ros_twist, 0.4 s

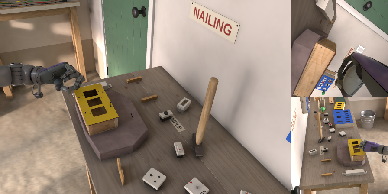R 645 111 134, 34 -93 -11, 92 31 21, 0, tips 17 42 102, 21 51 102, 5 41 111, -8 30 73, -17 28 66. Base. Camera 543 -547 601, 37 69 -62, 89 -45 3

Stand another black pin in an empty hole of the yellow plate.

twist: {linear: {x: -0.001, y: 0.000, z: -0.035}, angular: {x: 0.01, y: 0.00, z: 0.00}}
gripper: {position: 0.000}
thumb: {thumb_x: 0.000, thumb_y: 0.000, thumb_z: 0.000}
index: {index_x: 0.000, index_y: 0.000, index_z: 0.000}
middle: {middle_x: 0.000, middle_y: 0.000, middle_z: 0.000}
ring: {ring_x: 0.000, ring_y: 0.000, ring_z: 0.000}
little: {little_x: 0.000, little_y: 0.000, little_z: 0.000}
cmd_vel: {linear: {x: 0.000, y: 0.000}, angular: {z: 0.000}}
